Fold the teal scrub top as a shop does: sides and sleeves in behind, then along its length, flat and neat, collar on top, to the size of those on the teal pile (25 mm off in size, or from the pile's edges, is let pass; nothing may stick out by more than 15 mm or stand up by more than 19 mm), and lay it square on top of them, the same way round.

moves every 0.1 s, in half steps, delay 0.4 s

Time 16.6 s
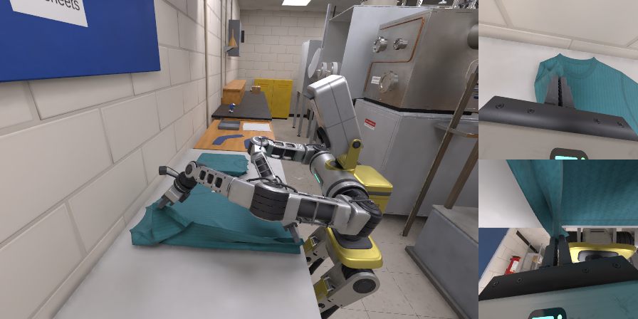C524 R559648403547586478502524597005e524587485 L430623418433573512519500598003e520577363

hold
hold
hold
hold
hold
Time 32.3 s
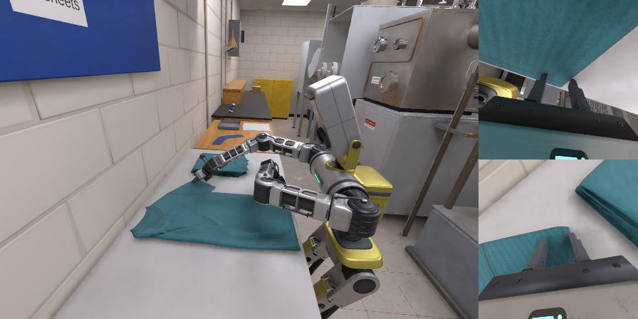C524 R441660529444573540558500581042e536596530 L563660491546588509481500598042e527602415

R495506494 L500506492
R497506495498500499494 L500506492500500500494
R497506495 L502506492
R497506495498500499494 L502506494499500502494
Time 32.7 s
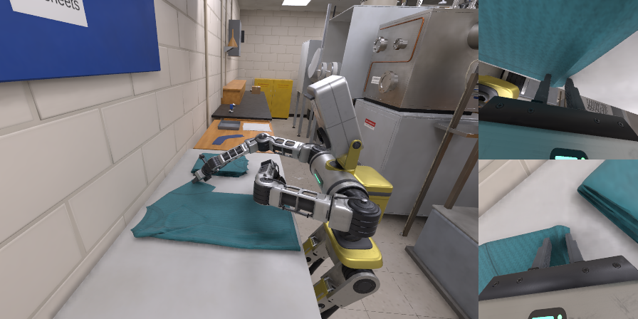C524 R440660528444573540558500581022e535596529 L564660489546588509481500598023e526602414

R496506493 L500506492
R495506494501500498496 L500506492500500500496
R495506494 L500506492
R495506494 L500506492
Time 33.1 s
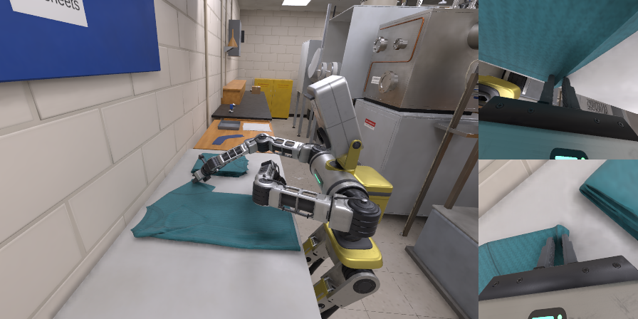C524 R440660527444573540558500581011e535596528 L564660488546588509481500598011e525602413

hold
R497506497 L502506494
R499506498
hold
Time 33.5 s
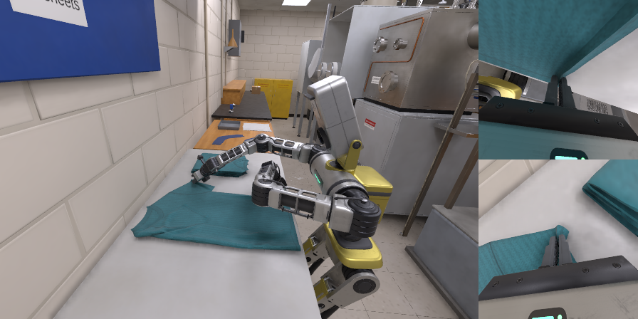C524 R439660526445573540558499581005e534597527 L564660487546588510481499598005e524602412

hold
hold
hold
R499496498 L501502496
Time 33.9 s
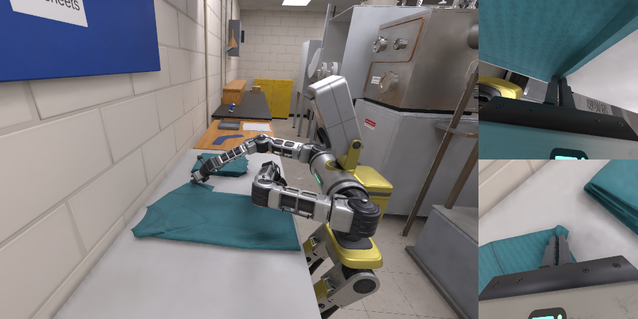C524 R438660525445573540558500581005e533597526 L564660486546588510480499598005e524602411

R499486498 L501498496500502500500
R497478495500498500500 L501494496
R497474495 L501490496
R497474495498498499500 L501490496
R498474493498498499500 L501490496502502501500
R496472491500496500500 L501490496
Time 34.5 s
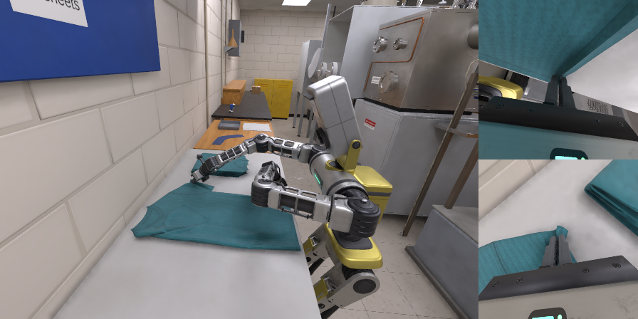C524 R438658525445573540558499581005e533596526 L564660486546588509481499598005e524601411

R497472489 L499490496502502501500
R498470487500496500500 L499490496
R497468482500494500500 L499490496502504501500
R497466480500492500500 L502490494
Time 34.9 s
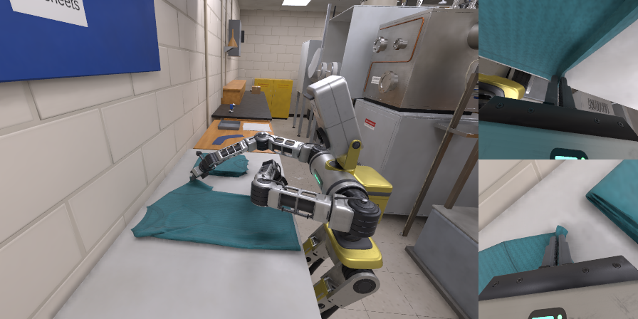C524 R438652523444573538557500582005e534594526 L564658485546588510482498598005e524600410

R497466476500490500500 L502488494502504501500
R495464474500490500500 L500488492502506501500
R494464469500488500500 L498488491502506501500
R494462463500486500500 L499488489501506498500
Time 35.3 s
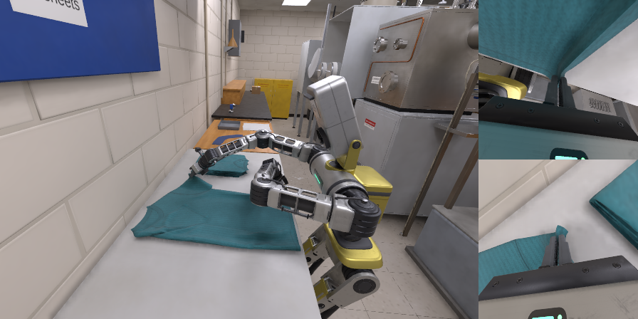C524 R437646520443573536553500585005e534590526 L564656484546588510484497599005e523599409

R495462459500484500500 L501488488502508499500
R494464457499484502500 L501490488502508501500
R495464453499482502500 L500488487502508501500
R494464448500480500500 L500488485502510501500
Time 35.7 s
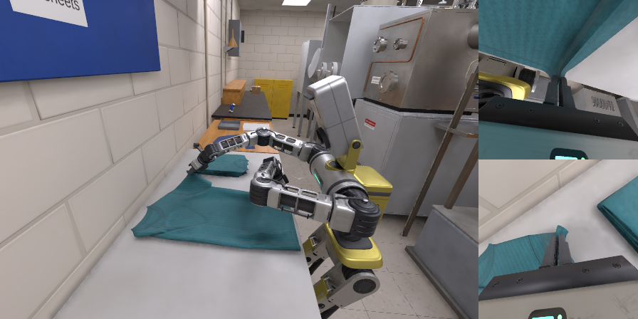C524 R436638514440573532546500589005e534587526 L564653482546588509488496599005e522598408

R493464446500480500500 L498488485502510501500
R493466444500478500500 L499490483502510499500
R493470440500476500500 L501490484502512499500
R494470436500476500500 L501490482502512501500
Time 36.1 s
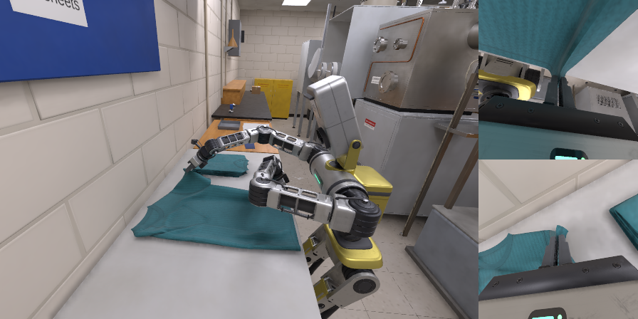C524 R435630504436573523534500594005e534584525 L564650480546588508494494600005e521597406

R494472436500476500500 L499490481502512501500
R492486433500474500500 L499494481502512499500
R492504433500474500500 L499500481502512499500
R492518433500474500500 L497504480502512501500
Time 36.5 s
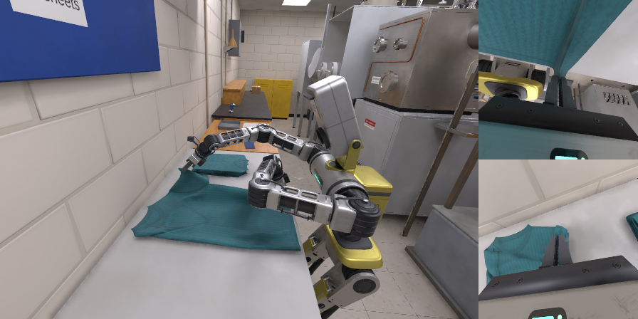C524 R434623492433573512518500598005e533581522 L564648476547588506502492600005e521597403

R494524434500476500500 L499506483502512501500
R495528438500478500500 L501506484502512499500
R495530440498478499500 L499506483502510499500
R495532444498478499500 L499506483502510499500
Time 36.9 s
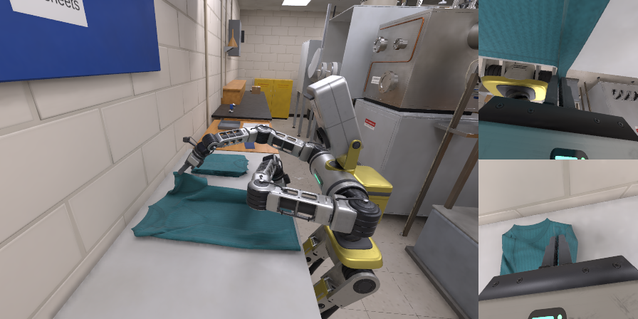C524 R432621479432573501502500600005e531581517 L564647472548588504510491599005e520597401

R495532446499480502500 L500508485502510501500
R496532451499482502500 L500508485502508501500
R496532455500482500500 L498508487501508498500
R497532460500484500500 L499510489501508498500e498498493
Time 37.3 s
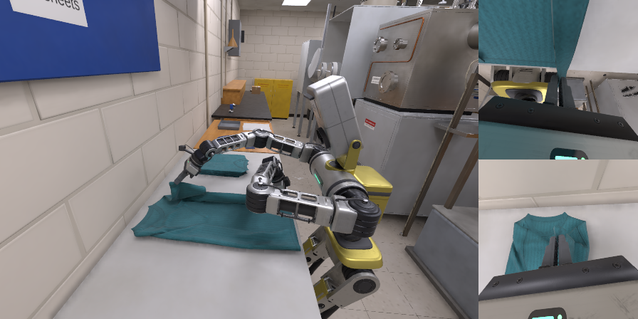C524 R431627464433573488482500598005e528585511 L563648468548588501519488598005e519598398

R498534464500486500500 L501510490502506501500e499498496
R497534466500488500500 L501508490502506501500
R496532470500488500500 L498508491502506499500
R499534475500490500500 L498508493502504499500
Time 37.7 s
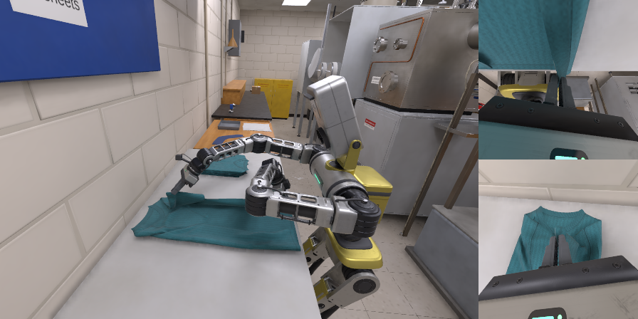C524 R430634453435573479469500595005e526590506 L563650465549587499525487596005e518599396

R498530479499492502500 L500508494502504499500
R499528481499494502500 L502508494
R498528485500494500500 L501508496500504500500
R499528489 L501506498
